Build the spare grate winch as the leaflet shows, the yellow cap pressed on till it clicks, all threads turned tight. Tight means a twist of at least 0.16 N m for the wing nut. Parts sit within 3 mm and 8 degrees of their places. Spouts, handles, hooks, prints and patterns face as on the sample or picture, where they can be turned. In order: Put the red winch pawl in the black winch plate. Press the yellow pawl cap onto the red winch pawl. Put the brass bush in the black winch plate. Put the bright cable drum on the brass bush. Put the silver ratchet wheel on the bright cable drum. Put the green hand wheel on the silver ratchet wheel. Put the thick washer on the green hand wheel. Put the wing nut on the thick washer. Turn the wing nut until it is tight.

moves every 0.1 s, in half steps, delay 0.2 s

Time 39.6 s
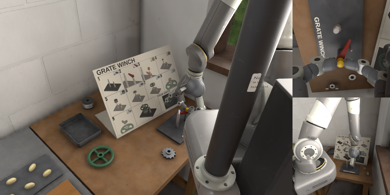C537 R548662446495600499436498577013t500479658i530597676m500516661r470608670e575503415

Rt500494500i500517490m500506500r500511492
Rt500498500i500516490r500509493
R500498500t500499500i500516489m500503500
R500488500t500492501i500512491m500510500r500505496
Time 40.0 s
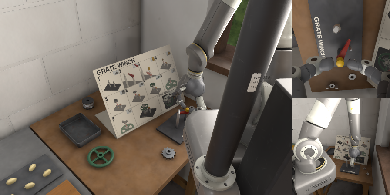C537 R548662446495600499436498577026t500473658i530612667m500523660r470615665e575503415

R497474499i500509493r500506495
R492460503501494502500i500504496r500505496
R486450507501486502500t500497500r500505496
R477434516501478502500t500499499i500502498r500505496
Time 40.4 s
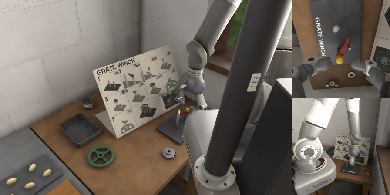C537 R548657446495600499434497575041t500467659i530623659m500531660r470618663e577500411

R466422521504470502500i500505496r500505495
R460420522504464502500r500504496
R457420526504462502500i500503497r500504496
R455422530504464502500r500503497
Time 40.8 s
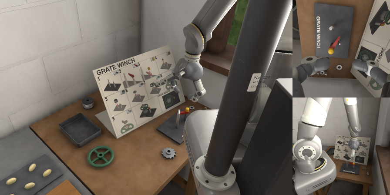C537 R541641450494600501419495559043t500466658i530624658m500532660r470620661e579494400

R455422533504464502500
R450426536504462502500
R444430542504462502500r500503497
R438438551503464501500r500503497
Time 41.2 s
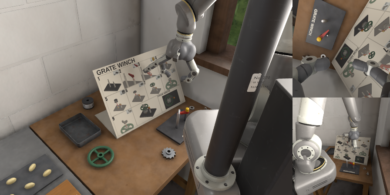C537 R530623458492600503406492533043t500466658i530625657m500532660r470619662e579491393

R434446559503466501500r500503497
R428456565504466499500r500503497
R425464567503464498500r500503497
R422478570503464498500
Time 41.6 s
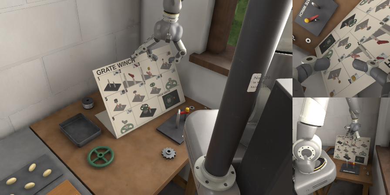C537 R516611470492600503401491506043t500466658i530625657m500532660r470617664e577495402

R420492571503464498500r500505496
R422508570503464498500
R424522566506464498500
R429540560504464499500r500505496
